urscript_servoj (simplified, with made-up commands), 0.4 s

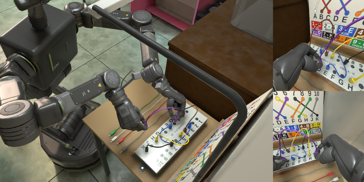R joints 126 35 -114 114 59 -82 149, 579 -151 168, 44 29 -85, 55 -84 0, 1, tips 16 36 124, 16 58 125, 7 45 63, -10 43 56, -22 42 51. L joints 98 17 -94 81 46 -61 112, 676 -21 90, 22 -48 -85, -91 -42 0, 1, tips 15 -36 124, 16 -58 126, 6 -45 63, -10 -43 56, -22 -42 50. Torso joints 176. Base. Camera 714 -543 900, -24 57 -79, 92 39 0
right: servoj([2.1962, 0.6189, -1.9825, 1.9841, 1.0253, -1.4398, 2.6046])
right: rq_move(252)
right: set_thumb([0.016, 0.036, 0.124])
right: set_index([0.016, 0.058, 0.125])
right: set_middle([0.007, 0.045, 0.063])
right: set_ring([-0.010, 0.043, 0.056])
right: set_little([-0.022, 0.042, 0.051])
left: servoj([1.7097, 0.3005, -1.6353, 1.4065, 0.8079, -1.0566, 1.9566])
left: rq_move(253)
left: set_thumb([0.015, -0.036, 0.124])
left: set_index([0.016, -0.058, 0.126])
left: set_middle([0.006, -0.045, 0.063])
left: set_ring([-0.010, -0.043, 0.056])
left: set_little([-0.022, -0.042, 0.050])
set_torso([0.176])
set_base([0.000, 0.000, 0.0000])

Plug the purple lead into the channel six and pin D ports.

right: servoj([2.1958, 0.6187, -1.9822, 1.9864, 1.0250, -1.4411, 2.6068])
right: rq_move(255)
right: set_thumb([0.017, 0.044, 0.122])
right: set_index([0.017, 0.049, 0.122])
right: set_middle([0.006, 0.045, 0.063])
right: set_little([-0.021, 0.041, 0.051])
left: servoj([1.6964, 0.2968, -1.6381, 1.4057, 0.7919, -1.0532, 1.9666])
left: rq_move(255)
left: set_thumb([0.016, -0.046, 0.121])
left: set_index([0.017, -0.049, 0.123])
left: set_ring([-0.011, -0.042, 0.056])
set_base([0.000, 0.000, -0.0001])
